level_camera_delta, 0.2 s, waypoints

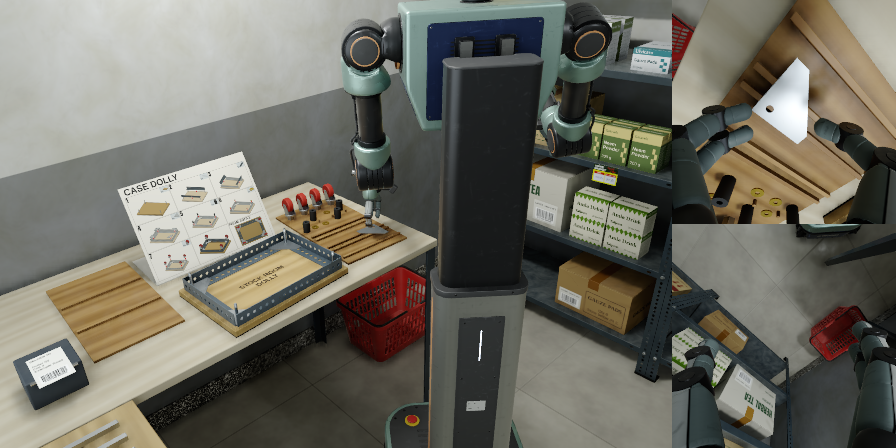R 585 674 1729, 0 100 0, -100 0 0, 126, tips 0 -75 146, 12 74 147, -12 74 147. L 68 846 1647, 0 100 -1, -24 -1 -97, 56, tips 0 37 135, 12 -37 137, -12 -37 137. Base. Camera 895, -3 46 89, 100 6 0

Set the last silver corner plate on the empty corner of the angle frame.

R500500500500500500500t500500500i500500500m500500500 L500515500500501500499t500500500i500500500m500500500 B500500500
